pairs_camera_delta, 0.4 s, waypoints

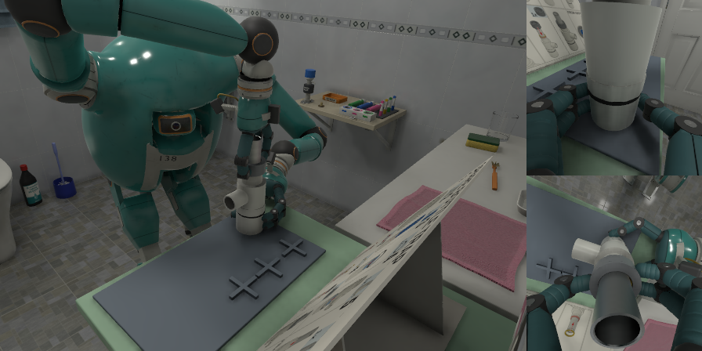R -21 -12 680, -4 87 49, 29 -46 84, 43, tips 0 -30 130, 12 30 131, -12 29 131. L -25 84 738, -34 60 -73, -94 -20 27, 50, tips 0 34 145, 12 -33 146, -12 -34 146. Camera 1254, 4 -88 -47

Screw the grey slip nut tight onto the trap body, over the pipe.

R: position x=+0 y=+0 z=+1 rotation rx=+0.3 ry=+3.7 rz=+2.1 grip=-15 thumb thumb_x=+0 thumb_y=+21 thumb_z=-11 index index_x=+0 index_y=-18 index_z=-7 middle middle_x=+0 middle_y=-19 middle_z=-8 | L: position x=+0 y=+0 z=+0 rotation rx=+0.0 ry=+0.0 rz=-0.1 grip=-15 thumb thumb_x=+0 thumb_y=-35 thumb_z=-13 index index_x=+0 index_y=+28 index_z=-9 middle middle_x=+0 middle_y=+29 middle_z=-9
